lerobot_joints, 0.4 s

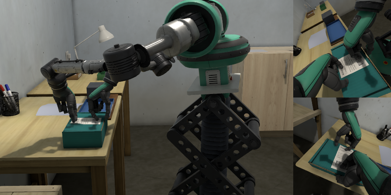R joints 53 2 -73 92 26 -77 72, 396 203 78, -23 26 -94, 96 25 -16, 14, tips 15 24 125, 16 62 124, 7 43 75, -10 40 66, -21 39 60. L joints 69 57 -73 84 100 -73 -44, 479 260 86, -27 15 -95, -33 91 24, 23, tips 15 -20 124, 15 -73 125, 6 -43 75, -10 -40 67, -21 -39 60. Torso joints 252. Base. Camera -145 1412 520, 27 -92 -27, -96 -27 -2
{"right_j1.pos": 52.6, "right_j2.pos": 1.5, "right_j3.pos": -73.2, "right_j4.pos": 92.0, "right_j5.pos": 26.4, "right_j6.pos": -76.6, "right_j7.pos": 71.6, "right_grip.pos": 14, "right_thumb_x.pos": 14.7, "right_thumb_y.pos": 23.8, "right_thumb_z.pos": 124.6, "right_index_x.pos": 15.5, "right_index_y.pos": 61.6, "right_index_z.pos": 124.0, "right_middle_x.pos": 6.7, "right_middle_y.pos": 43.4, "right_middle_z.pos": 74.7, "right_ring_x.pos": -9.7, "right_ring_y.pos": 40.0, "right_ring_z.pos": 66.1, "right_little_x.pos": -21.4, "right_little_y.pos": 39.0, "right_little_z.pos": 59.8, "left_j1.pos": 68.8, "left_j2.pos": 56.9, "left_j3.pos": -72.6, "left_j4.pos": 84.5, "left_j5.pos": 100.4, "left_j6.pos": -73.0, "left_j7.pos": -43.9, "left_grip.pos": 24, "left_thumb_x.pos": 14.6, "left_thumb_y.pos": -20.4, "left_thumb_z.pos": 124.0, "left_index_x.pos": 14.8, "left_index_y.pos": -72.7, "left_index_z.pos": 125.0, "left_middle_x.pos": 6.3, "left_middle_y.pos": -43.4, "left_middle_z.pos": 74.5, "left_ring_x.pos": -9.7, "left_ring_y.pos": -40.2, "left_ring_z.pos": 66.6, "left_little_x.pos": -21.4, "left_little_y.pos": -39.1, "left_little_z.pos": 60.0, "t1.pos": 252.0, "forward.pos": 0.0, "left.pos": 0.0, "turn_left.pos": 0.0}

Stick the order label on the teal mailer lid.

{"right_j1.pos": 52.7, "right_j2.pos": 1.0, "right_j3.pos": -73.0, "right_j4.pos": 90.9, "right_j5.pos": 26.7, "right_j6.pos": -76.3, "right_j7.pos": 71.3, "right_grip.pos": 18, "right_thumb_x.pos": 14.8, "right_thumb_y.pos": 23.5, "right_thumb_z.pos": 124.5, "right_index_x.pos": 14.9, "right_index_y.pos": 68.8, "right_index_z.pos": 125.4, "right_middle_x.pos": 6.6, "right_middle_y.pos": 43.5, "right_middle_z.pos": 74.8, "right_ring_x.pos": -9.7, "right_ring_y.pos": 40.0, "right_ring_z.pos": 66.2, "right_little_x.pos": -21.1, "right_little_y.pos": 39.0, "right_little_z.pos": 60.1, "left_j1.pos": 68.6, "left_j2.pos": 56.4, "left_j3.pos": -73.1, "left_j4.pos": 83.8, "left_j5.pos": 99.8, "left_j6.pos": -72.9, "left_j7.pos": -43.9, "left_grip.pos": 33, "left_thumb_x.pos": 14.5, "left_thumb_y.pos": -20.3, "left_thumb_z.pos": 124.0, "left_index_x.pos": 12.9, "left_index_y.pos": -89.7, "left_index_z.pos": 126.0, "left_middle_x.pos": 6.2, "left_middle_y.pos": -43.5, "left_middle_z.pos": 74.6, "left_ring_x.pos": -9.8, "left_ring_y.pos": -41.0, "left_ring_z.pos": 66.1, "left_little_x.pos": -21.2, "left_little_y.pos": -39.1, "left_little_z.pos": 60.1, "t1.pos": 251.8, "forward.pos": 0.2, "left.pos": 0.1, "turn_left.pos": 0.0}
